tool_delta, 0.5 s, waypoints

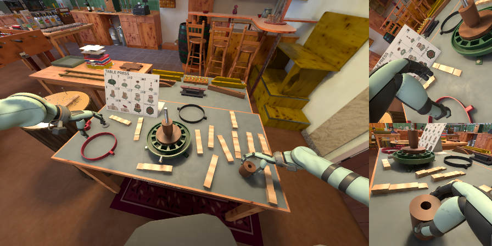R 313 560 245, -57 74 -36, -54 0 84, 45, tips 13 10 104, 20 66 105, 6 68 105. L -364 396 333, 0 100 0, -38 0 -92, 66, tips 13 0 104, 20 -78 106, 5 -79 105. Base. Head -7 40. Camera 618, 2 73 69, 100 -2 0

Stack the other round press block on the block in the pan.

R641633472504500493485t502531492i498484497m499483496 L499500500500500500501t500500500i500499500m500500500 B500500500
